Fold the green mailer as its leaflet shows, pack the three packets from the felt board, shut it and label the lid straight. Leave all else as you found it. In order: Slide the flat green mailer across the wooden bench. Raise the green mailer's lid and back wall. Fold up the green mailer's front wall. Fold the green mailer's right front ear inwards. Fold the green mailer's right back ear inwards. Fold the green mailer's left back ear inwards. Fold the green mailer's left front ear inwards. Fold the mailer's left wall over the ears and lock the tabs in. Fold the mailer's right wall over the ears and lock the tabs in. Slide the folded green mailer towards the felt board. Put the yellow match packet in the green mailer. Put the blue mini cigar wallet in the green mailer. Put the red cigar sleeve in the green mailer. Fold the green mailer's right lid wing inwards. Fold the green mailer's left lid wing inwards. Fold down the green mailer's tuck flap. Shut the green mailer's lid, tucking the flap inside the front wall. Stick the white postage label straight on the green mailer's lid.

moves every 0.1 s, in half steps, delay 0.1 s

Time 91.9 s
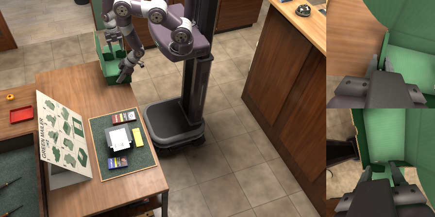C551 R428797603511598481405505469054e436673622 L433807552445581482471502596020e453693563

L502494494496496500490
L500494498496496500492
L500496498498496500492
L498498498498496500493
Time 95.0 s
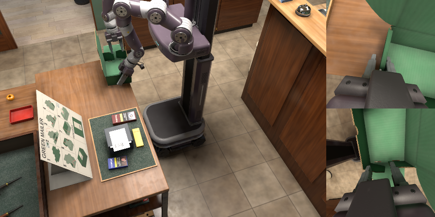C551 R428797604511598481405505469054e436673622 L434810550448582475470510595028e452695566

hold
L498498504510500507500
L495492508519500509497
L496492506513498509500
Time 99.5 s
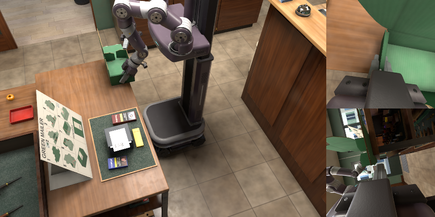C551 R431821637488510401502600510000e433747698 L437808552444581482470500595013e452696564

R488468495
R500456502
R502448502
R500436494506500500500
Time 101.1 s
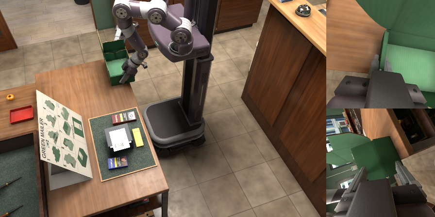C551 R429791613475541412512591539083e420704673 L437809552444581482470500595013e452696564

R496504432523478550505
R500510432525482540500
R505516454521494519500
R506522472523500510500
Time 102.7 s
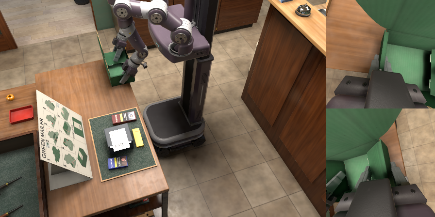C551 R423806597457586472472517594050e439689605 L438809552445581481468501595013e452695565

R486518501525500512490
R482510507515500517488
R476502506505500522490
R480498503501502518487 L500496506
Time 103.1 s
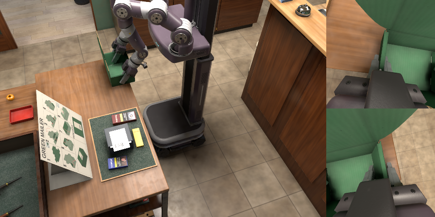C551 R419808598448584485470498595033e442692599 L438809551445581481468501595013e452695565

hold
hold
hold
R494502500
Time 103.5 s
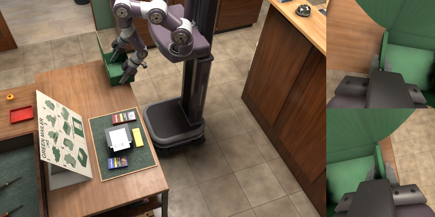C551 R418808599445582484470498595028e442693599 L437809552445581481468501595013e452695565

R492502501502504504490
R492500503502504504490
R492500503504504504490
R494498502506504504490
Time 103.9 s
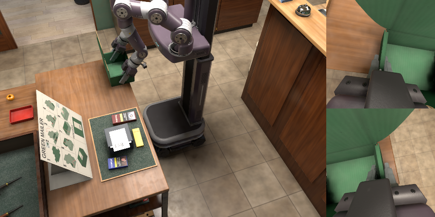C551 R418808599445581482469500595023e440693601 L437809552445581481468500595013e452695565

R496496502506504504490
R496498502506504504490
R496500500506506504490
R496502500506506504490
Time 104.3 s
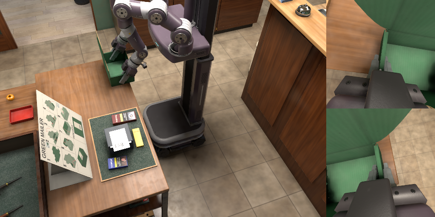C551 R418807600444581482469500595018e441692601 L437809552445581481468500595013e452695564

R496502498506504504491
R494502498508504503491
R494500498506504502492
R496500498506504504500
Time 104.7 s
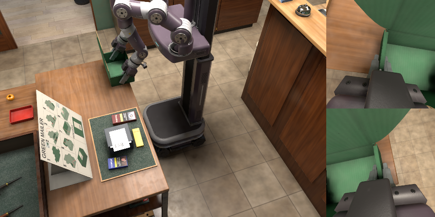C551 R418807600445581482469499595016e441692601 L437809551445581481467500595013e452695564

hold
hold
R496508498506504502509
R496514498
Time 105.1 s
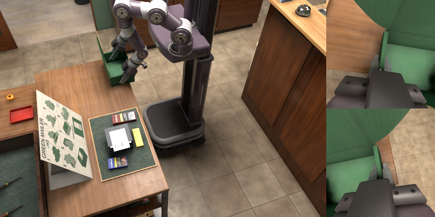C551 R417807600444581483469498595017e441693600 L437809551445581481467500595013e452695565

R498514496502502502509
R498516496
R498512496500502502509
R498512496
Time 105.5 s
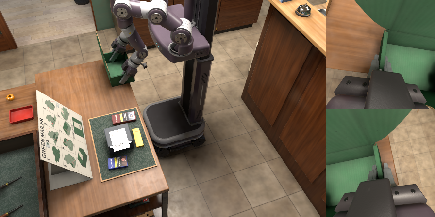C551 R417809600444581485470497595020e440694599 L437809552445581480468501595013e452695565

R498510496
hold
hold
R496508496
hold
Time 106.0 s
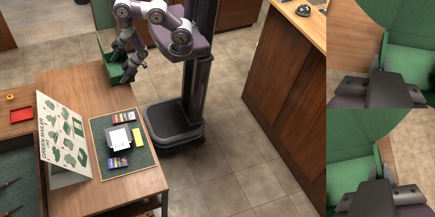C551 R418810600445582485469497595019e440695600 L437809552445581480468501595013e452696565

hold
R496508498500504504510
R496508498500504504509
R496508496
R496508496500502506500
R496508498502502506500
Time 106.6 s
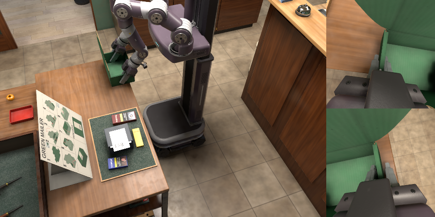C551 R418810600445582485470497595028e440695599 L437809552445581480468501595013e452696565

R494508502507502508500
R494508504513502509500
hold
hold
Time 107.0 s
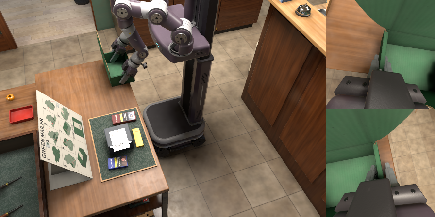C551 R418810601443582490470491595028e442695598 L437809552444581481468501595013e452696565

hold
R495496490492500503500
R493486482486498501496
R493488488
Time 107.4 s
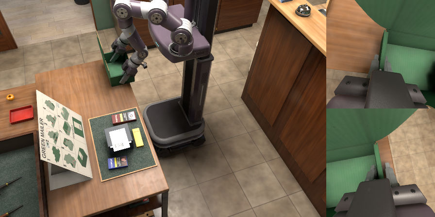C551 R417809599444582487469494595029e441693599 L437809552444581481468500595013e452695565

R496492494
hold
hold
R498498498
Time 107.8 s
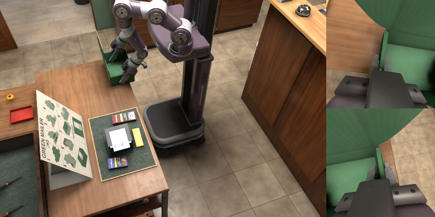C551 R417808599444581485469496595026e441693600 L437809552444581481468500595013e453695565

R498498502500500502490
R498496502500500502490
R498496502500500500490
R498494500500502500490
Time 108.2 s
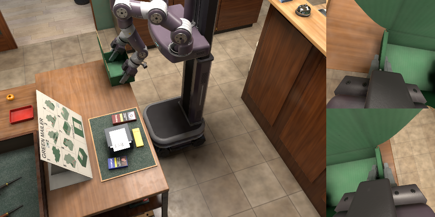C551 R416807599443581483468497595018e440693601 L437809552444581482468500595013e452695564

R500494500502502500491
R500496498502502502492
R500498496502502502493
R500498496502500500493
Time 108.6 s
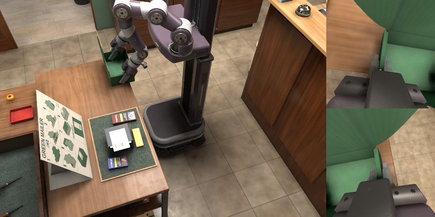C551 R416807600443581483469498595014e440692601 L437809552444581482469499595013e452695564

hold
hold
hold
hold
R500504496500502500509
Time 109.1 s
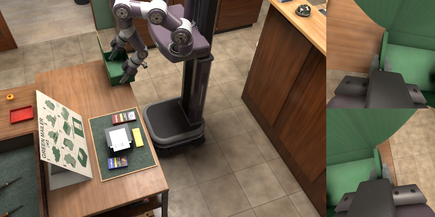C551 R416807600443581484468497595013e440692601 L437809552444581482468499595013e453695564

R500510496
R498512496
R500510496
R500508496502500502509
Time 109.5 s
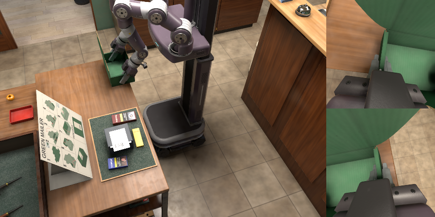C551 R416809600444581483468497595015e440694601 L438809551445581481468501595013e452695565

R500510496
hold
R498506496500502502500
hold
hold
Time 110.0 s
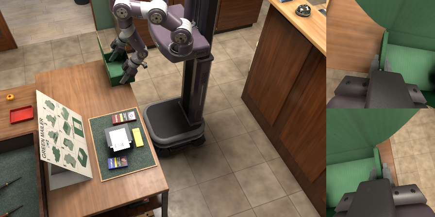C551 R416810600444581484468497595015e439695601 L438809552445581481468501595013e452695565

R500508496
R500510496
hold
R498508496502500504513
hold
R498506496500502504500
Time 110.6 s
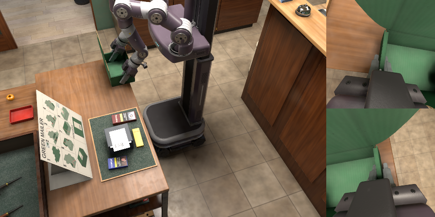C551 R416810600445582484468497595028e439695600 L437809552445581481468501595013e452696565

R498506498
R496506498502502504500
R496506502508502507500
R494506504511502509500
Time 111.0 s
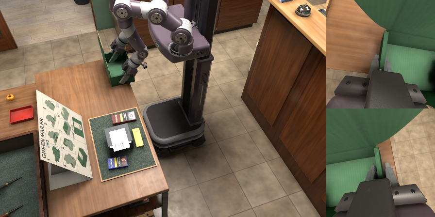C551 R416810599445582485468496594028e440695600 L437809552445581481468501595013e452696565

R496506504509502509500
hold
hold
hold
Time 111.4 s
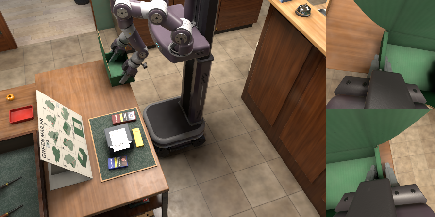C551 R416810600443581489468490594028e441695598 L437809552444581481468501595013e452696565

R500498494488502501500
R501492490480502497497
R500494494484502499500
hold
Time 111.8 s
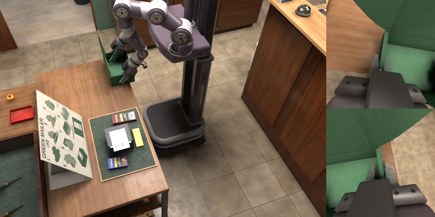C551 R416809599444581483469498595026e439694601 L437809552444581482469500595013e453695565

hold
R502498500500500500500
R502498500
R500498500500500500474
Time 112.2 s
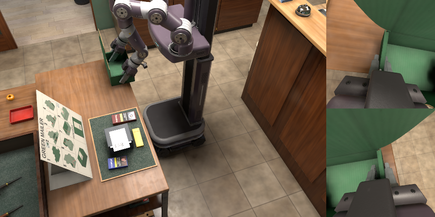C551 R416809599444581482469500595026e439694601 L437809552444581482469500595013e453695565

hold
hold
hold
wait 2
R501490484 L498490494
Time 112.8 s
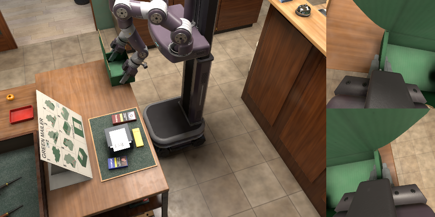C551 R416809599444581482469500595013e439694601 L438809552444581481469501595013e452695564

R500482472 L497482482e500484466
R499484452 L494484462e500486442
R496494436 L494494445
R497498428 L494500437
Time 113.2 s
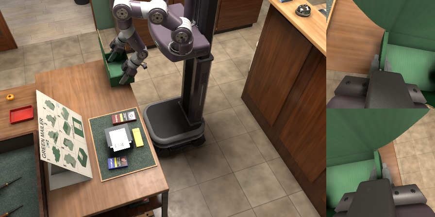C551 R415807593444581482469500595013e444691597 L437806545444581481469501595013e453693553

R495498426 L494498435
R497498426 L494496437
R497496428 L496496438
R495496428 L494496437502500500500
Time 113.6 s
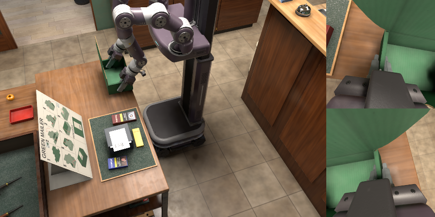C551 R414807578444581482469500595013e450691591 L436807530444581481469501595013e457692535

R495498428 L494498437
R495498428498498502500 L494498437
R496498432 L496500444
R497504450 L498506462
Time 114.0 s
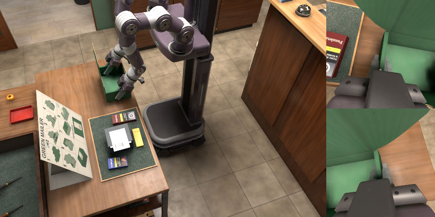C551 R413807563444581482469500595013e454693586 L435807516444581481469500595013e463691523

R500512472 L501512484
L500508500
hold
hold
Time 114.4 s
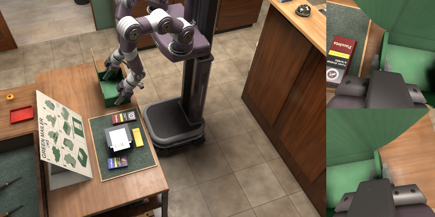C551 R413809559445581482469500595013e454695585 L434808511444581481468501595013e463693520

R502498496500498502500
L502500506
hold
R502498498500500502517 L499500508502502500517
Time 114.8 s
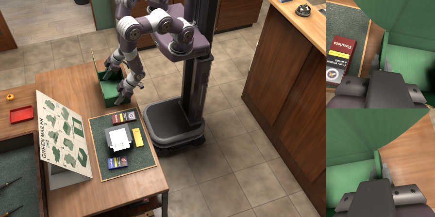C551 R413809559445581482468500595013e454695585 L434809511444581481468501595013e463693520

hold
hold
L502498502
R502492502500498498500 L500492502500500500500
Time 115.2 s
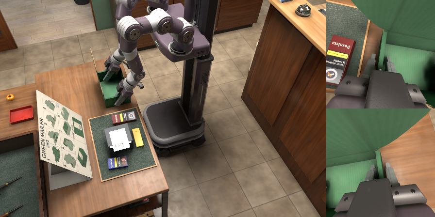C551 R413809558444581482468500595030e454695585 L434809511444581482469500595030e463693520

R506460504501500492500 L498460500503500492500
R512424507503500486500 L494426500503498486500
R515408509507500484500 L492408499505498482500
R513408517507500484500 L494408496505498482500
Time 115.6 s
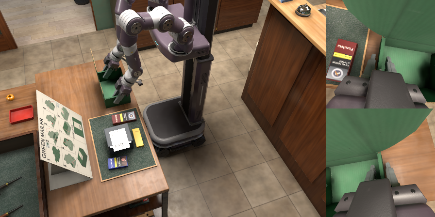C551 R414799558450585483468500595030e456682590 L433799511450585483468500595030e469678526

R503426542503500488500 L510426465
R492452568 L526452438
R491478553 L523476449
L509490481500500498500
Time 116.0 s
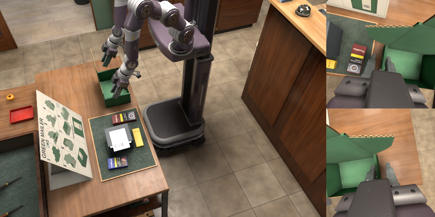C551 R414785568455588484467501595030e456671601 L436785502455588485468500595030e479669524

hold
L500498502
hold
R502498504
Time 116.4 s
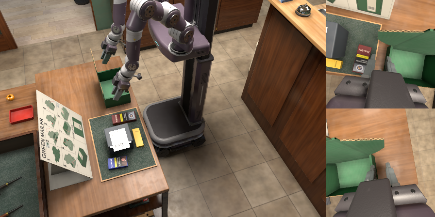C551 R414785569455588485468500595030e456670601 L437785501456588485468500595030e479668524

L502498504
L500496506
hold
hold
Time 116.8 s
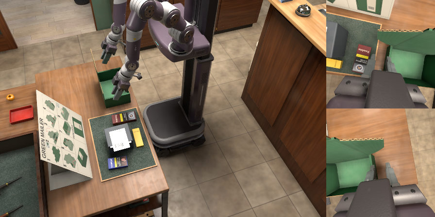C551 R414785569455588485468500595030e456670601 L437785502456588485468500595030e479668524

hold
L504500498500498500500
L512502477502486498500
L526504442503466492500
L544506407507444486500
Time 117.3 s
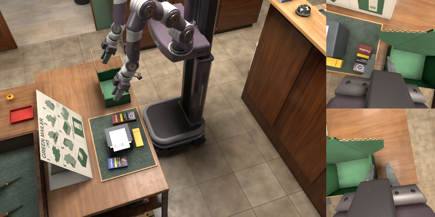C551 R414785569455588485468500595030e456670601 L438786498458589483461500592030e480669522

Re500502500 L567506386511422485500e528516468
Re500500500 L588504383517404483500e538522466
L597498396525396488500e544522463
Re502502500 L596490414531396492500e548524463
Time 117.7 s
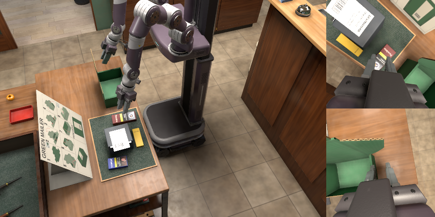C551 R414785569455588485468500595030e456671601 L453788475482595475416498554030e487673514

Re500502498 L584490443534404498500e548526469
Re498500496 L566486466532416502500e542524477
L545486481528434504500e535518480
Re500502498 L527486490520454505500e525514488
